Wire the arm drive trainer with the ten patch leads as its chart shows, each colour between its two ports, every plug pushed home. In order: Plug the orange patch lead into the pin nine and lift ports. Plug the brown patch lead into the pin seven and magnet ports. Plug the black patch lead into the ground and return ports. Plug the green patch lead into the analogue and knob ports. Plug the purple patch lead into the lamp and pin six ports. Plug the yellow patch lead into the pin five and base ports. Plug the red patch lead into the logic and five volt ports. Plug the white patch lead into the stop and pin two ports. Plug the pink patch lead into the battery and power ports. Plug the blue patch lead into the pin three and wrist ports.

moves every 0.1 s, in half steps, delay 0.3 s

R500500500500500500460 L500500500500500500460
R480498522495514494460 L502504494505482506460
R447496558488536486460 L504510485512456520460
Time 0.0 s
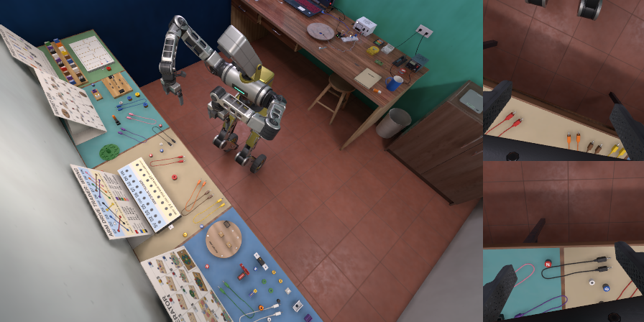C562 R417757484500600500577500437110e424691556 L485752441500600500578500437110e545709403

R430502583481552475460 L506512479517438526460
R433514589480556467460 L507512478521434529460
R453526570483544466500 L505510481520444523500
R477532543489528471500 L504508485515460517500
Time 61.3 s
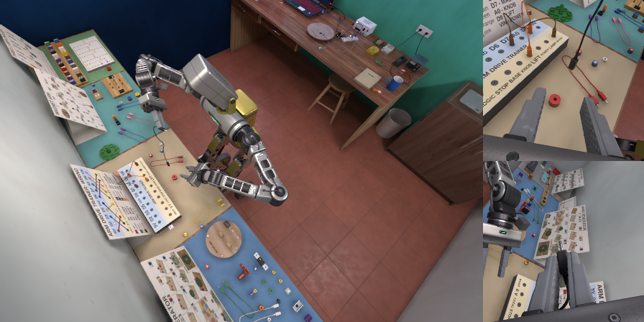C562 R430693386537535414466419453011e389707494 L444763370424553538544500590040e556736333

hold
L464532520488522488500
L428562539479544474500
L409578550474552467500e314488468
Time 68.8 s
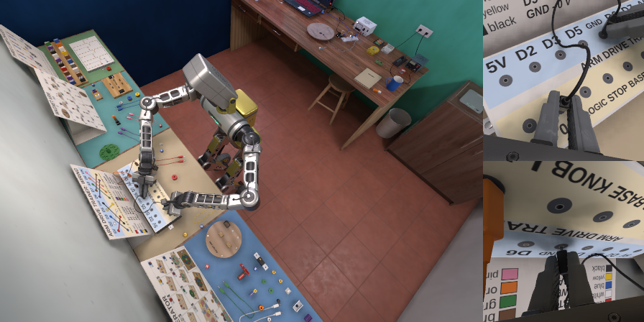C562 R387798346488567427599500484011e390742456 L418796333433574503505500600011e525738327

L500510500
L501512498
hold
L501510498
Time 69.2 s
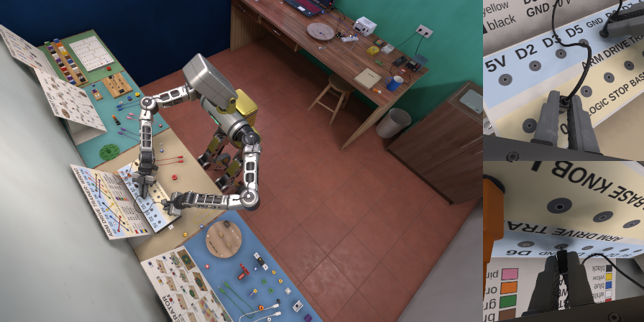C562 R387798346488567427599500484011e390742456 L418797333432574503505500600011e525738327

hold
hold
R501506498503500499500 L499514497
L497522496500500500500
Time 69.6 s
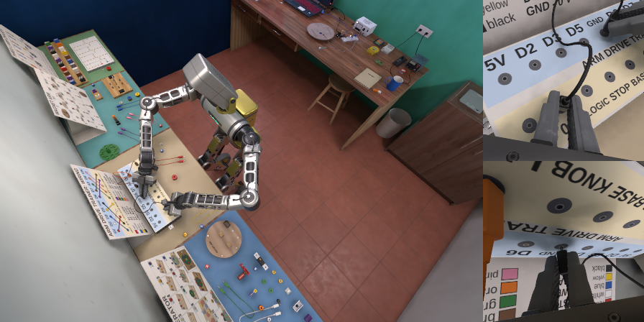C562 R387798346488567427599500484011e390742456 L418798333432573503505500600011e525739327

L496526500501500503500
L495528502500500504500
R501512498500498500500 L494528499500500500500
R502518496498498499500 L495528497501500494500
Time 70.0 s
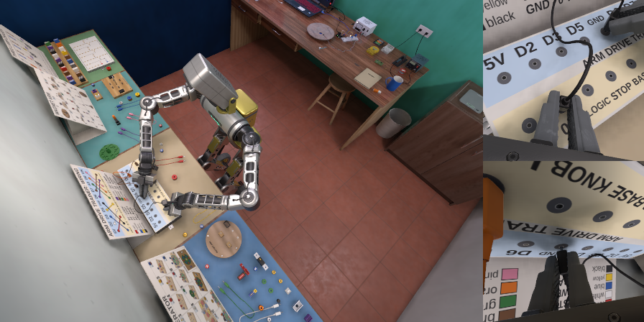C562 R387798346488567427599501484011e390742456 L418798333432573503505500600011e525739327

R500524496494500499500 L496524500501500489500
R495526496494500499500 L496522503499500488500
R498528495501500498500 L499512502501500494500
R501530494510500498500 L500502500503500499500
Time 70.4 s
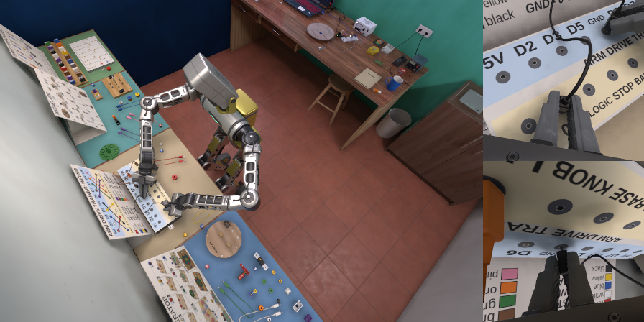C562 R387798347488566426599501484011e390743457 L418799333431573503505500600011e524740327

R498524495512500499500 L501500498
R495520496512500499500
R496510498507500499500
R499500502502500501500
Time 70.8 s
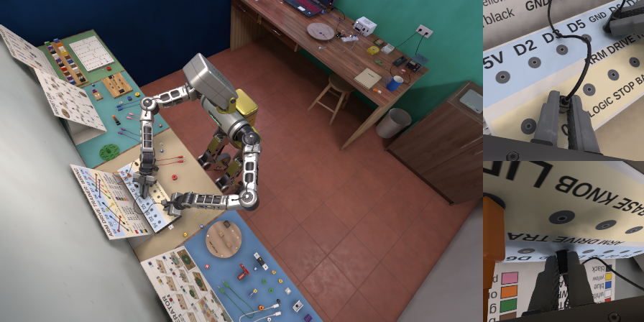C562 R387799346488565425599500484011e390744457 L418799333433574503505501600011e524739327

hold
R502498501500502500500
hold
hold
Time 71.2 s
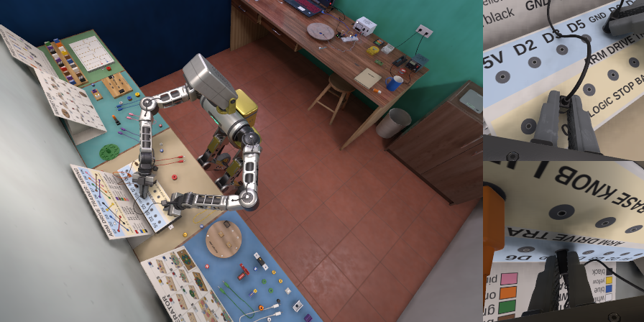C562 R387799346489567427599500485011e390742456 L418799333433574503505500600011e524739327

R500498500500498500513 L501500498498500499517
hold
hold
hold
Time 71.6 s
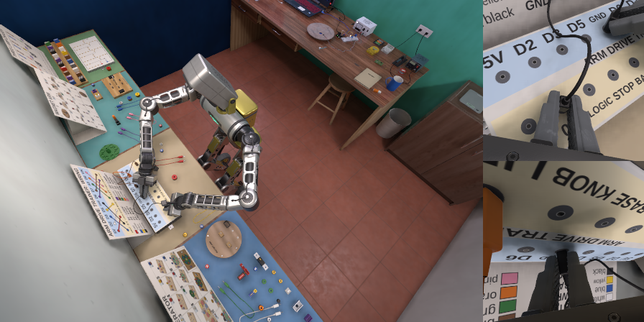C562 R387799346488567427599500484011e390742456 L418799333433574503505500600013e524739327

hold
hold
R503496508 L506494501
R510474543 L542466500
R523450580 L581438497
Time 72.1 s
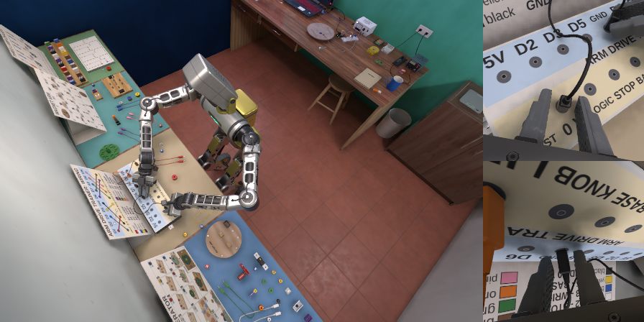C562 R387799346489567427599500485024e390742456 L418799332433574503505501600028e524739327

R543446600501502498500 L607436485496504494500
R558460601501504494500 L612454470492508485500
R558468592498516477500 L611472445485514475500
R547470583493530459500 L607484425480518468500
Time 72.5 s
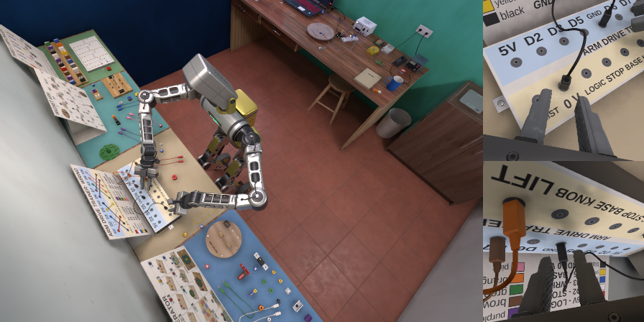C562 R391792358488567427599500485024e386739465 L430791332433574503505501600028e534737327

R530476566493538446500 L605490411478520463500
R517480548493540441500 L604492408479522461500
R510480538492540438500e500510551 L605490406479522461500e516488508
R507480537492540438500 L605490406479522461500
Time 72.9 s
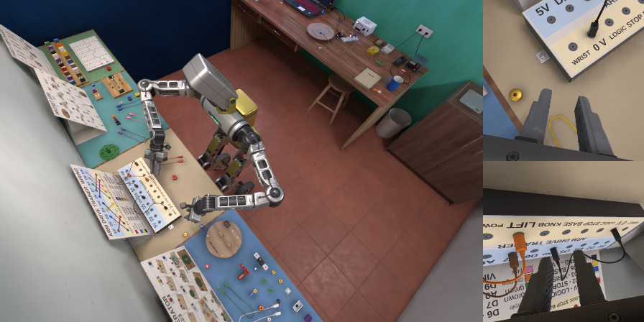C562 R402784378492567426591475467024e382739486 L455785317451587498518513597028e553735332

R505478536493540441500 L605488406481522462500
R505480536496540440500 L605490406483522461500
R506480534498540439500 L606488405487522458500
R504480533498540439500 L606488405488522456500
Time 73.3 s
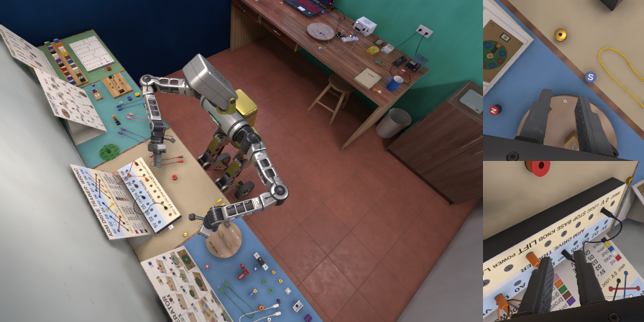C562 R403780385498565424563442449024e383740494 L474783300472596491536519592028e556733333

R503482535498538439500 L605486406490524457500
R505480536498538439500 L605486406490524457500e478484494
R506478534500538440500 L605484406490524457500
R506478534501538438500 L598484412491522460500
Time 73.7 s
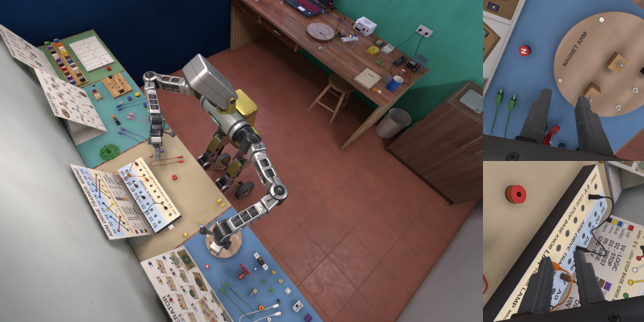C562 R404776392504563422515423438024e384742504 L496780280499599484555514583028e554732333

R505480536504536437500 L565490445493514472500
R505480536504536437500 L524496478
R506478534504536437500
R506480534505536438500e518488540 L501500498
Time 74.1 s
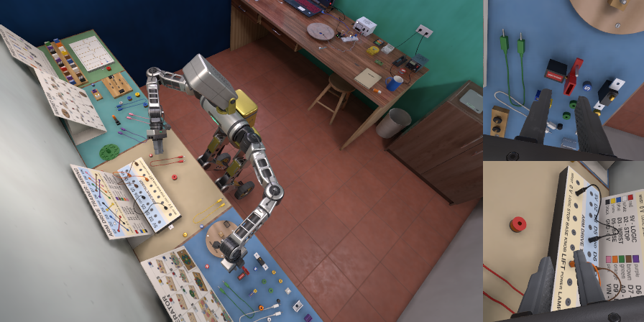C562 R406771401510560421457431442024e388743516 L518777261524594477570500572028e549730331

R505480536508534437500e520488541
R505478536506534436500e523490540
R505480536506534436500
R503480530505532443500
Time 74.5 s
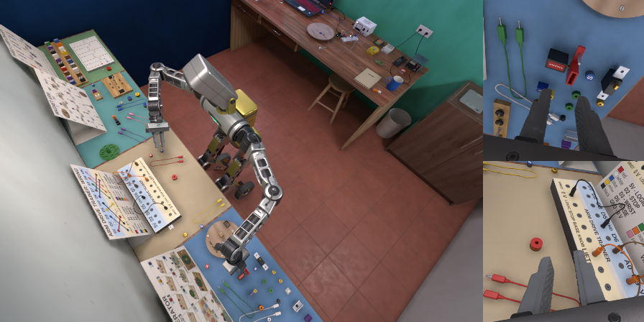C562 R407767407515557419421457455024e391742522 L518777260525594476570500571028e549730331

R502488519504520464500
R501496507502506486500
hold
hold
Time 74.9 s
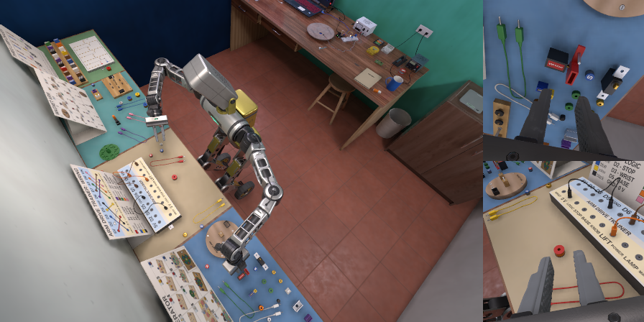C562 R407762415520553417403500476024e396740532 L518777261525594476570500571028e549730331

B501500500
B510500500
B525500501
B539500501
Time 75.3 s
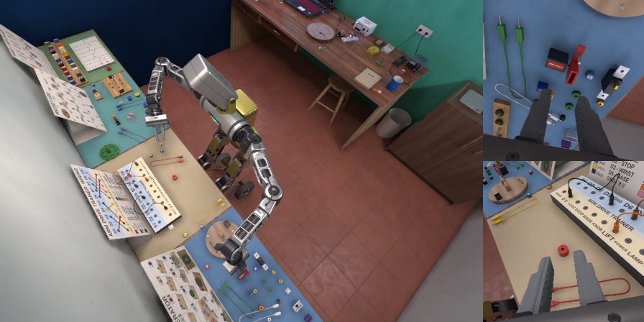C562 R407762415521553418403501476024e396740532 L518777260525594475570500571028e549730331

B546500500
B543500500
B531500500
B514500500
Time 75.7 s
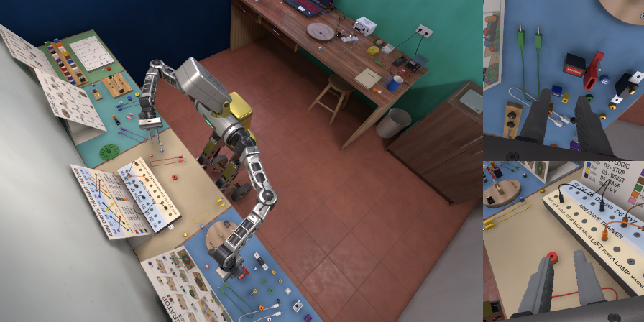C562 R398763407521553418403501476024e389740526 L510777253525594475570500571028e542730325

hold
hold
hold
hold
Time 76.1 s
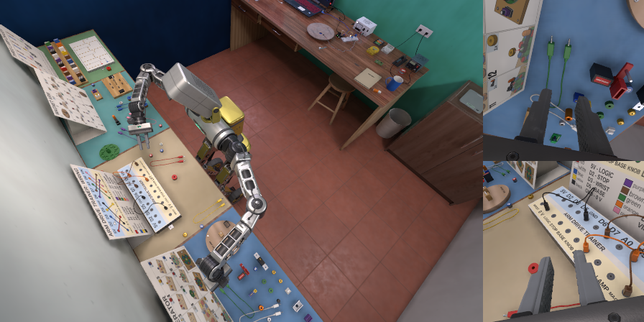C562 R390763400521553418403501476024e379740517 L501777246525594476570500571028e531730317

hold
L498534499
L498570499
L498588499
